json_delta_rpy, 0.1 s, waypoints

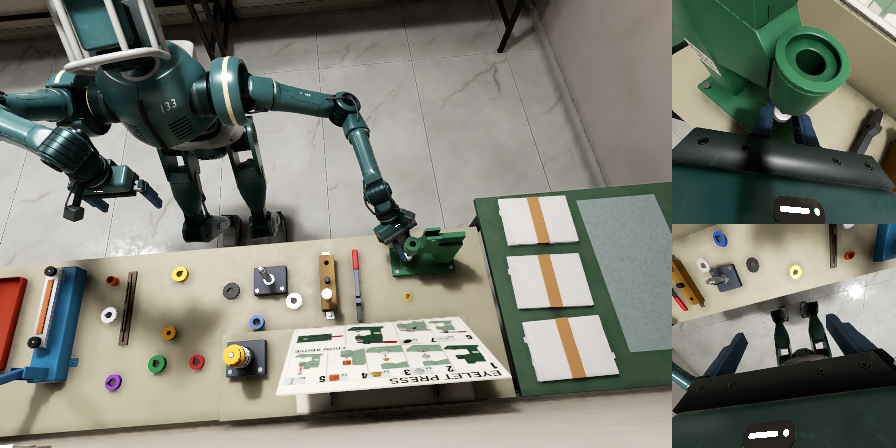R 415 25 418, 0 0 -100, 0 -100 0, 110. L 461 670 79, 66 39 -64, 51 -86 1, 25. Base. Camera 816 489 1159, -40 -2 -92, 6 100 -5

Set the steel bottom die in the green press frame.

{"right": {"position": {"x": 0.0, "y": -0.1, "z": -0.1}}, "left": {"position": {"x": -0.1, "y": -0.5, "z": -14.1}, "grip": 0.17}, "base": {"forward": -0.4, "left": 0.3, "turn_left": 0.0}}
